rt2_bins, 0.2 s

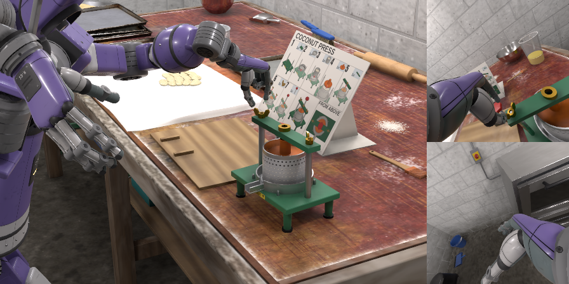R 302 -458 1324, 72 32 -61, 12 -93 -34, 96, tips 15 -12 123, 21 106 124, 4 106 125, -13 107 122. L 527 366 1058, 15 10 -98, -80 -57 -18, 17, tips 15 -22 125, 15 -66 126, 6 -43 74, -10 -40 66. Base. Camera 470 -1335 1678, -3 92 -40, 100 3 -3

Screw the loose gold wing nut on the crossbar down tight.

0 128 128 128 128 128 128 0 128 128 128 128 128 128 128 128 128 128 128 128 128 126 128 125 133 130 235 129 125 126 129 136 125 128 128 127 128 128 127 128 128 128
